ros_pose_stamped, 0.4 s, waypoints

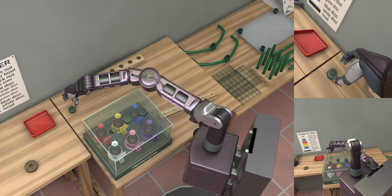R 716 -162 74, 3 12 -99, 95 -32 -1, 48, tips 13 9 104, 20 69 106, 5 70 105, -8 34 55, -18 33 50. Base. Camera 83 731 1511, 17 -58 -80, -94 -33 3
pose: {position: {x: 0.7159, y: -0.1624, z: 0.0741}, orientation: {x: -0.810, y: -0.583, z: -0.049, w: 0.039}}
gripper: {position: 0.0476}
thumb: {thumb_x: 0.0128, thumb_y: 0.0093, thumb_z: 0.1045}
index: {index_x: 0.0202, index_y: 0.0693, index_z: 0.1057}
middle: {middle_x: 0.0054, middle_y: 0.0696, middle_z: 0.1053}
ring: {ring_x: -0.0085, ring_y: 0.0337, ring_z: 0.0552}
little: {little_x: -0.0181, little_y: 0.0327, little_z: 0.0499}
base: {forward: 0.0000, left: 0.0000, turn_left: 0.000}

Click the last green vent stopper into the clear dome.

pose: {position: {x: 0.7165, y: -0.1593, z: 0.0254}, orientation: {x: -0.810, y: -0.583, z: -0.050, w: 0.038}}
thumb: {thumb_x: 0.0125, thumb_y: 0.0088, thumb_z: 0.1045}
index: {index_x: 0.0202, index_y: 0.0699, index_z: 0.1057}
ring: {ring_x: -0.0085, ring_y: 0.0341, ring_z: 0.0549}
little: {little_x: -0.0174, little_y: 0.0328, little_z: 0.0493}
base: {forward: -0.0001, left: 0.0000, turn_left: 0.000}
